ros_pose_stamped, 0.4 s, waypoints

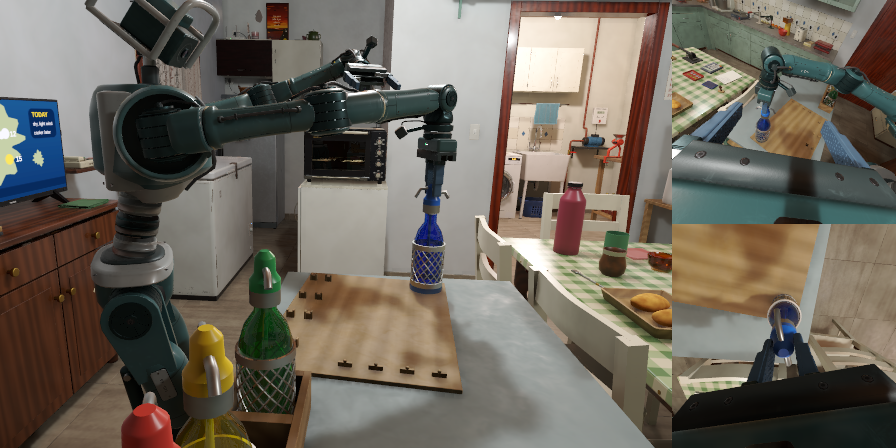R 635 -256 253, 0 0 -100, 12 99 0, 27. L 596 -9 499, -4 -93 -37, -100 4 0, 110. Base. Camera 37 -1167 421, 35 91 -23, 93 -36 2
right_pose: {position: {x: 0.6347, y: -0.2556, z: 0.2534}, orientation: {x: -0.060, y: -0.998, z: 0.001, w: 0.002}}
right_gripper: {position: 0.0266}
left_pose: {position: {x: 0.5961, y: -0.0089, z: 0.4991}, orientation: {x: 0.575, y: -0.596, z: 0.388, w: 0.404}}
left_gripper: {position: 0.1100}
base: {forward: 0.0000, left: 0.0000, turn_left: 0.000}

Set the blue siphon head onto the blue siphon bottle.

right_pose: {position: {x: 0.6347, y: -0.2556, z: 0.2455}, orientation: {x: -0.060, y: -0.998, z: 0.001, w: 0.001}}
right_gripper: {position: 0.0158}
left_pose: {position: {x: 0.5959, y: -0.0087, z: 0.4992}, orientation: {x: 0.575, y: -0.596, z: 0.388, w: 0.404}}
